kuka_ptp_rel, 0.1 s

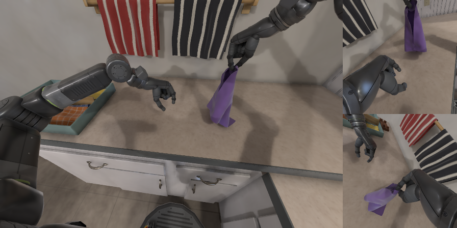R joints 115 40 -79 83 104 -81 3, 514 -149 272, 0 0 -100, 70 72 0, 0, tips 8 46 120, 20 51 123, 7 45 63, -10 43 56, -22 42 51. L joints 88 49 -71 109 94 -59 26, 459 78 126, -14 -33 -93, -77 63 -11, 24, tips 15 -20 124, 15 -74 125, 7 -44 75, -10 -40 66, -21 -39 60. Torso joints 301. Base. Head 8 42. Camera 92 12 430, 71 10 -69, 14 -99 0

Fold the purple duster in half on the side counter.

R: PTP_REL {A1 -0.61, A2 -0.47, A3 0.86, A4 -1.28, A5 1.39, A6 -0.66, A7 -3.67}
L: PTP_REL {A1 -0.35, A2 -0.02, A3 0.11, A4 0.05, A5 0.03, A6 0.56, A7 1.33}
